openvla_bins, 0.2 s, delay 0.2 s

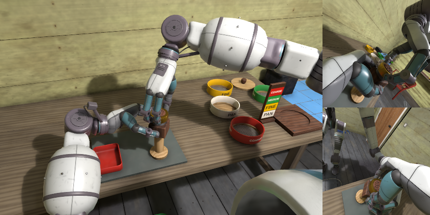R -2 18 713, -3 81 58, -50 49 -71, 49, tips 20 23 153, 31 91 155, 6 93 154. L -12 63 750, 92 39 -8, -30 54 -79, 52, tips 22 -22 153, 30 -94 155, 6 -94 154. Base. Camera 622, 1 -82 -58

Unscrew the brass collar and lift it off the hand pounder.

128 127 127 129 118 121 73 129 128 129 128 128 128 128 128 128 128 128 128 128 128 128 80 128 128 128 128 128 128 128 128 128 128 128 128
